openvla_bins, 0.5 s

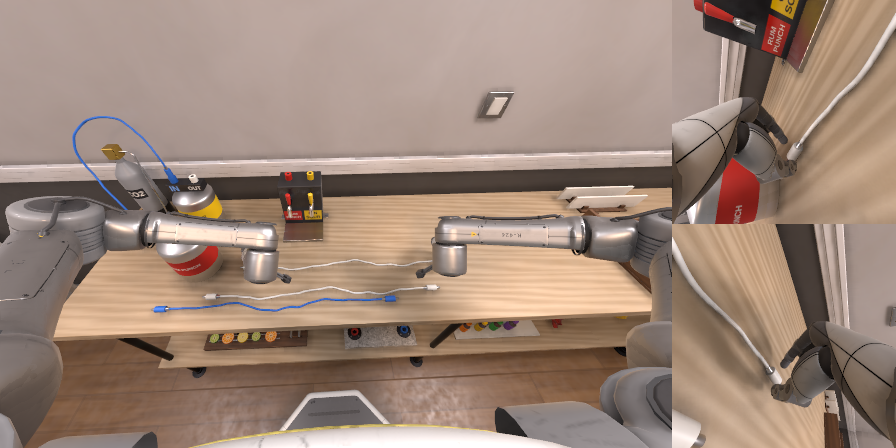R 377 113 759, 57 51 64, -3 -77 64, 17, tips 15 27 134, 17 74 135, 7 47 80, -11 43 71. L -288 133 740, -58 54 61, 4 77 -64, 17, tips 15 -28 134, 17 -74 136, 7 -47 80, -11 -43 71. Base. Camera 664, 0 -68 -73

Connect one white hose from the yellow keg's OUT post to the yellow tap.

129 137 137 128 128 128 41 128 128 128 128 128 128 128 128 128 128 128 128 127 136 137 128 128 128 41 128 128 128 128 128 128 128 128 128 128 128 128 128 128 128
